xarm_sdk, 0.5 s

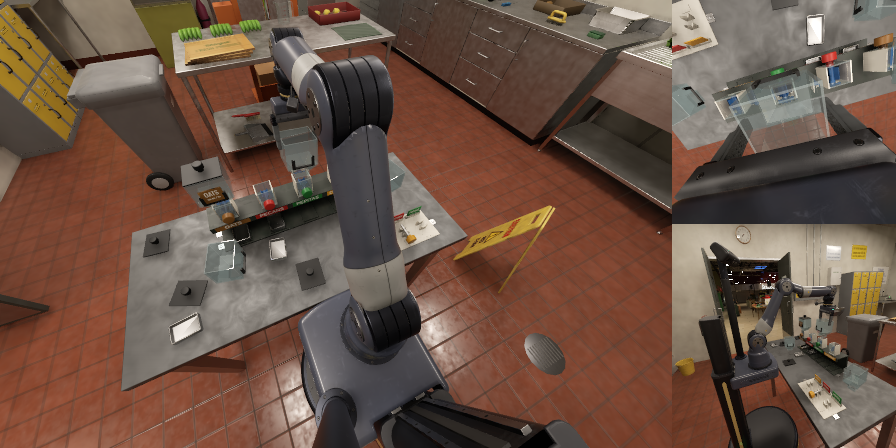R 584 0 332, -9 8 -99, -2 100 8, 100. Base. Head -24 56. Camera 7 125 751, 51 -22 -83, -40 -92 0
arm.set_servo_cartesian([583.6, -0.3, 331.7, 175.5, -4.8, -178.6])
arm.set_gripper_position(772)
base.move(0.0, 0.0, 0.0)
head.move(-23.5, 56.2)

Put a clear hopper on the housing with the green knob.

arm.set_servo_cartesian([583.5, -1.1, 318.9, 175.5, -4.9, -178.1])
arm.set_gripper_position(738)
